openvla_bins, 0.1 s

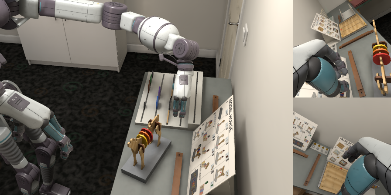R -269 115 824, 2 76 65, 95 18 -24, 119, tips 21 -14 152, 30 130 154, 6 130 155. L 132 53 1335, -1 78 62, 2 -62 78, 15, tips 22 -41 153, 34 -76 154, 9 -76 154. Base. Camera 1152, -2 -76 -65

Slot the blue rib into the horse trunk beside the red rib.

128 128 128 128 128 128 255 128 128 128 128 128 128 128 128 128 133 117 138 128 115 117 34 128 128 128 128 128 128 128 128 128 128 128 128
